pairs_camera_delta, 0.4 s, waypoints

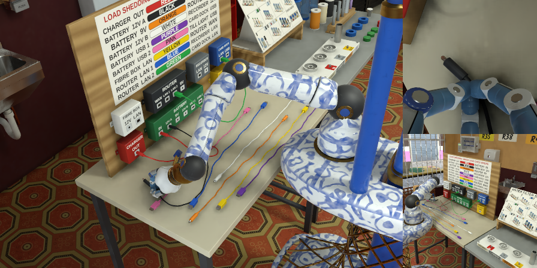R -157 174 1394, -53 31 79, 59 80 8, 0, tips 0 -5 145, 5 3 146, -5 3 146. Base. Camera 975, -8 -80 -60

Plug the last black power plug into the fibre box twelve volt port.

position x=-1 y=-6 z=-4 rotation rx=-0.1 ry=+0.0 rz=-0.1 grip=+1 thumb thumb_x=+0 thumb_y=-15 thumb_z=+1 index index_x=+12 index_y=+7 index_z=+0 middle middle_x=-12 middle_y=+6 middle_z=+0 | base forward=+0 left=+0 turn_left=+0.0
